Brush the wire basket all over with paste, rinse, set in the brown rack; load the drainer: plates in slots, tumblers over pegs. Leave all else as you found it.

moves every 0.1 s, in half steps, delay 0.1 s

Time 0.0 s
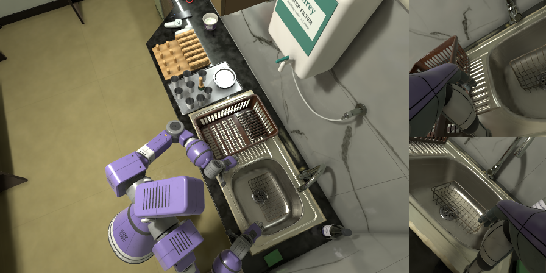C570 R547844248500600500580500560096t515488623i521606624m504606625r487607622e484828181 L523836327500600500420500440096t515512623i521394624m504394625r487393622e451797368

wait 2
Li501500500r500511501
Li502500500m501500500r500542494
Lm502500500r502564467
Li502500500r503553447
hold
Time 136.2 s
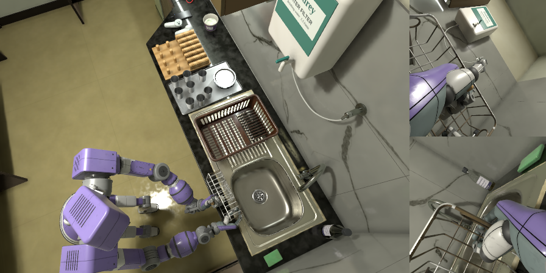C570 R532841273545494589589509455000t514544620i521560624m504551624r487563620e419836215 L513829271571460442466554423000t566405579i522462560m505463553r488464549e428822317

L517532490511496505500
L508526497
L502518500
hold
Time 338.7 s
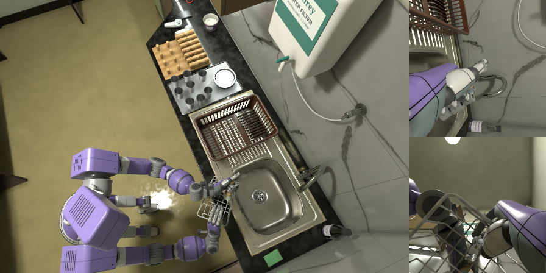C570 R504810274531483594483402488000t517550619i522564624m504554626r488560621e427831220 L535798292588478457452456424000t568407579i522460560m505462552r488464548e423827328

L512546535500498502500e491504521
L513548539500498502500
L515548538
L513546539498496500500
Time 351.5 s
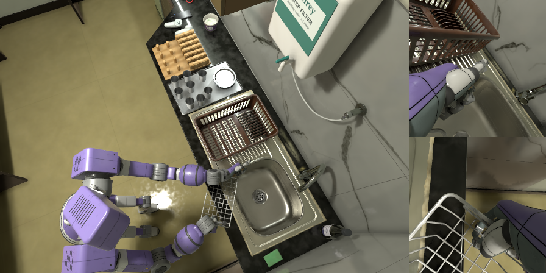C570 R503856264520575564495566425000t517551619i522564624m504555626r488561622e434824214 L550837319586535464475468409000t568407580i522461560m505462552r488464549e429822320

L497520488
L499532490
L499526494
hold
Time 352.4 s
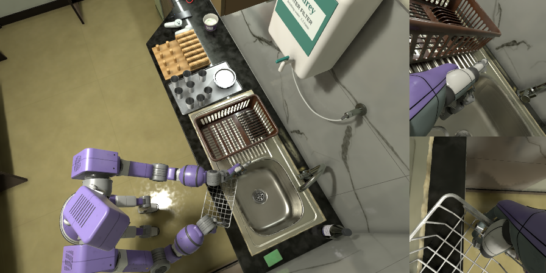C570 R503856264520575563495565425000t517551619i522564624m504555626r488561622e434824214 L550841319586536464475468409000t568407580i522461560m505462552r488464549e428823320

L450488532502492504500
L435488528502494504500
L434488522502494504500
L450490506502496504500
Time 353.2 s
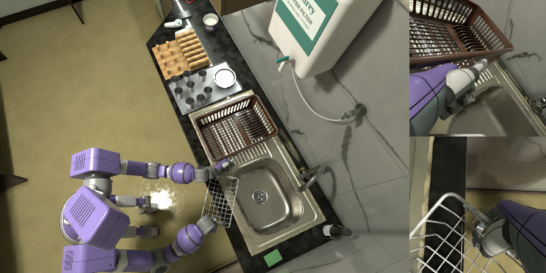C570 R503856264520575563494565425000t517551619i523565624m504555626r488560622e434824213 L533838324587540470481469407000t568407580i522461560m505462552r488464548e415833325

hold
hold
L499500494
hold
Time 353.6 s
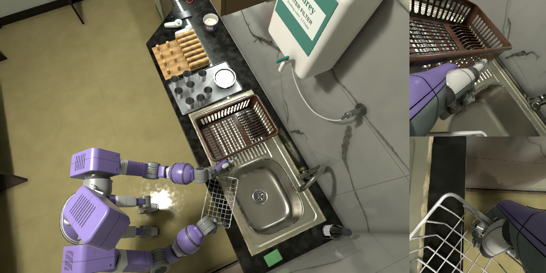C570 R503856263520575564494566425000t517551619i523565624m504555626r488561622e434824213 L533838323586540468480470407000t568407580i522461559m505462552r488463548e415833325

L501502494
L503510494
L505518493
L506516501
L505502511
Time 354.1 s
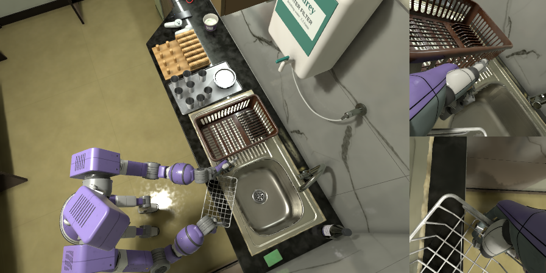C570 R503856264520575563495565425000t517551619i523564624m504555626r488561622e434824213 L533840323586540469480469407000t568407580i522461560m505462552r488464548e415833324

L502486504
L497478492
L496496486
L499518492500498502500
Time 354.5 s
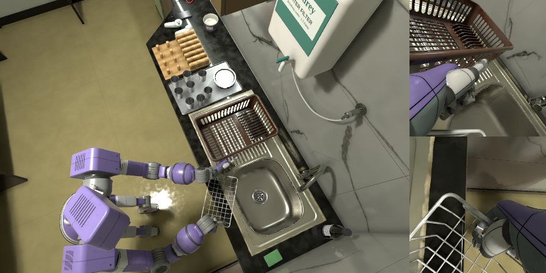C570 R503856264520575564495566425000t517551619i523565624m504555626r488560622e434824213 L534838324587539469481469407000t568407580i522461560m505462552r488464549e416833324

L502518504
L503500512
L500486504
L497480490
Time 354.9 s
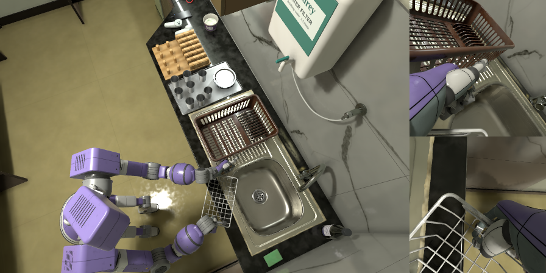C570 R503856264520575564495565425000t517551619i523565624m504555626r488560621e434824214 L534840324586540470482469407000t568407580i522461560m505462552r488464549e416833324

L496500486
L499522492
L502516504
L503494512
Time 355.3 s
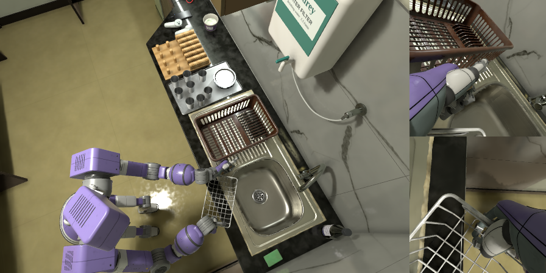C570 R503856264520575564495566425000t517551619i523565624m504555626r488561621e434824213 L534841323586541470481470407000t568407580i522461560m505462552r488464549e416833324

L500482504
L497484490
L496506486
L499524492
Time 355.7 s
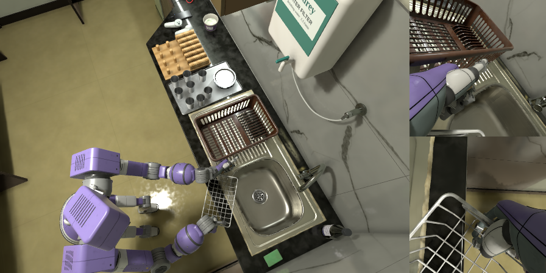C570 R503856264520575564495566425000t517551619i523565624m504555626r488560621e434824213 L534838323586540470482469407000t568407580i522461560m505462552r488464549e416833324

L500514504
L503490512
L500480504
L497486490
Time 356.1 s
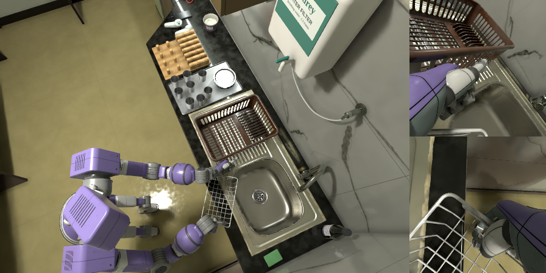C570 R503856264520575564495566425000t517551619i523565624m504555626r488560621e434824214 L534839324586540470482469407000t568407580i522461560m505462552r488464549e416833324

L496510486
L499526492
L500512504
L503486512
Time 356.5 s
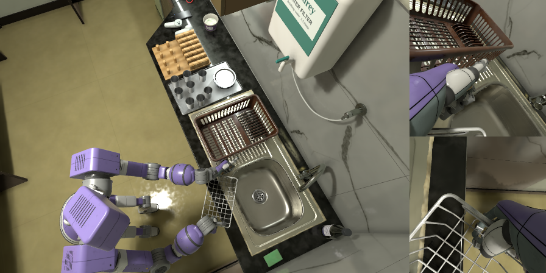C570 R503856264520575564495566425000t517551619i523565624m504555626r488560621e434824213 L533841323586541470481470407000t568407580i522461560m505462552r488464548e415833324

L500478504
Ri498481492 L497490490
L496514486
L499528492
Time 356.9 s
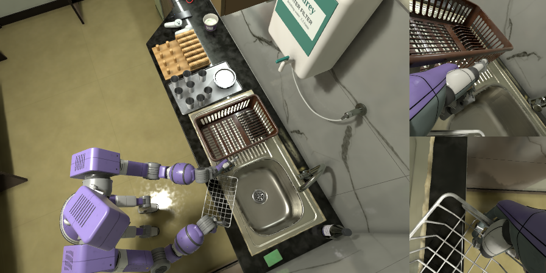C570 R503856264520574564495566425000t517551619i523565624m504555626r488560621e434824213 L534838323586540470482470407000t568407580i522461560m505462552r488464549e416833323

L502508504
L503482512
L500478502
L497494490
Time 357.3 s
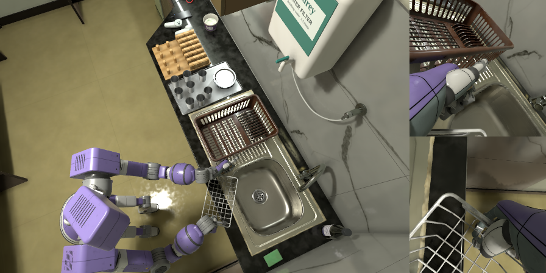C570 R503856264520575564495566425000t517551619i523564624m504555626r488560621e434824214 L534838324586540470482469407000t568407580i522461560m505462552r488464549e416833324

Ri498482493 L496516486
L499528492
L500508504e499498508
L501480510
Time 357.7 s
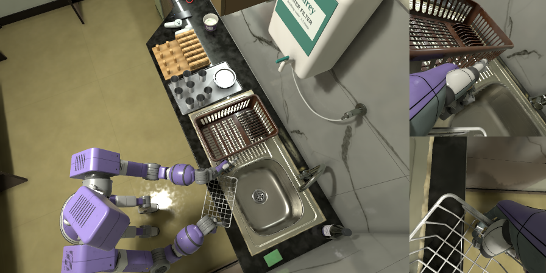C570 R503856264520575564495565425000t517551619i523565624m504555626r488560621e434824213 L534841323586541469481469407000t568407580i522461560m505462552r488464548e416833324

L500478502
L499496490
L498516486
L499532490
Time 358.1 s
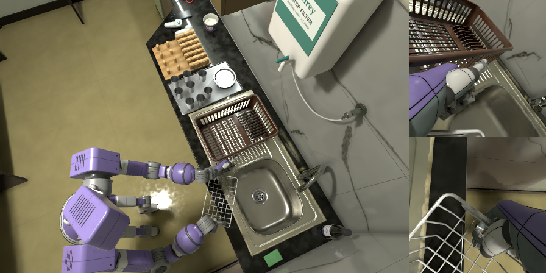C570 R503856264520574564495566425000t517551619i522565624m504555626r488560621e434824213 L534838323586540470482470407000t568407580i522461560m505462552r488464549e416833324

L500526496
L500512496
R500500504500500502500
hold
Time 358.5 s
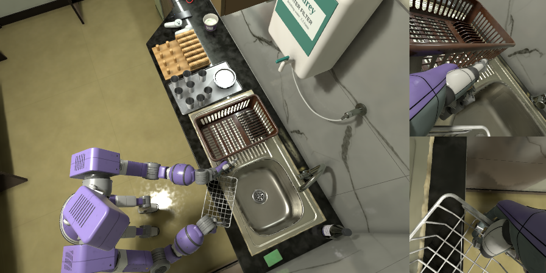C570 R503856264520575563495565424000t517551619i522565624m504555626r488560621e434824213 L533842323586541469481470407000t568407580i522461560m505462552r488464548e415833324

hold
L494500503498496498500
L489496505
L490482501
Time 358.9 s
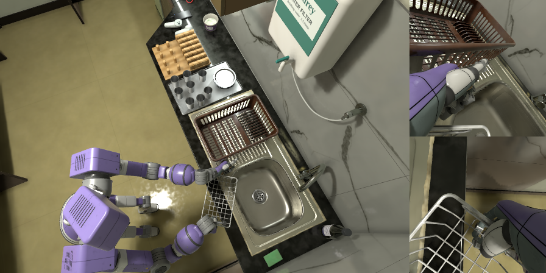C570 R503856264519575563495565424000t517551619i522565624m504555626r488560621e434824213 L533842323586540470481469407000t568407580i522461560m505462552r488464549e414834324

L495470495
L499488490
L499514492
Rt503512494m501490496r501498499 L500516500
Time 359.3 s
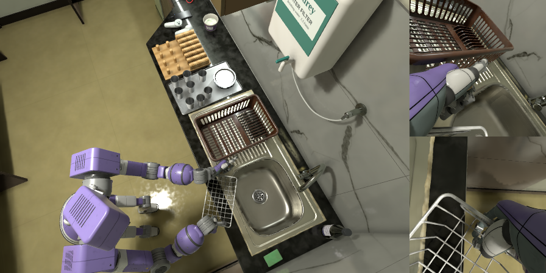C570 R503856264519574564495566425000t516551619i522565624m504555626r488560621e434824213 L532839323587540470481470407000t568407580i522461560m505462552r488463549e414834324

L501504508
L502488500
L499480492498498500500
L499498488
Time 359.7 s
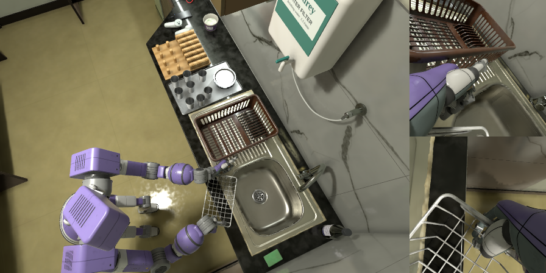C570 R503856264519575564495566425000t517550619i523565624m504555627r489560621e434824213 L532839324587540470482469407000t568407580i522461560m505462552r488464549e414834324

L499520492
L500512502
L501492508
Rt503512494m500489495r500498500 L500482502
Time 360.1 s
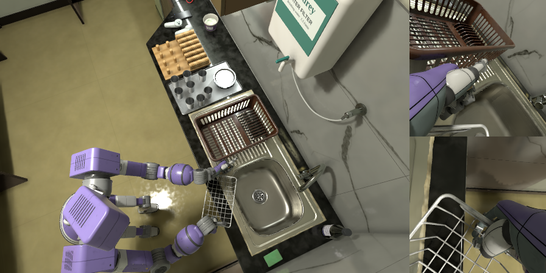C570 R503856264519575564495566425000t517551619i523565624m504555627r489560621e434824213 L532840323586540469481469407000t568407580i522461560m505462552r488464549e414834325

L499488490
L499510488
R498500502 L499526492
Ri498481492m501490495r501497499 L500508500
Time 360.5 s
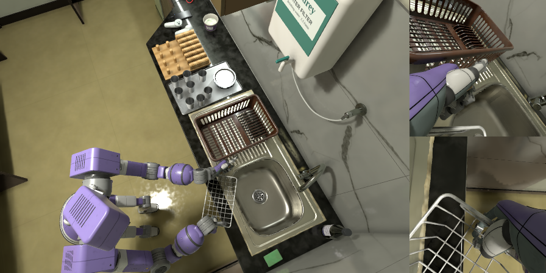C570 R503856264519574564495566425000t516551619i522565624m503555627r488560622e434824213 L532840323587539469481469407000t568407580i522461560m505462552r488463549e414834324

L501482508
L502480502
L499496490
Rt504513493i498482493m502491496 L497518488
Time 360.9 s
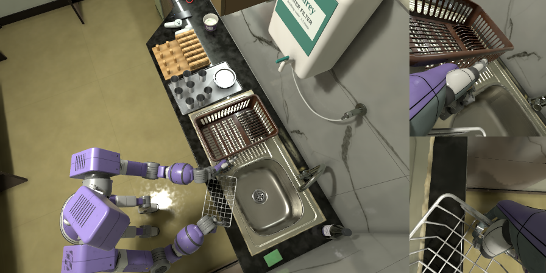C570 R503856264519574564495566425000t516550619i522565624m502554626r488560621e434824213 L532838324587539470481469407000t568407580i522461560m505462552r488464549e414834324

L497530490
L499526494
hold
hold
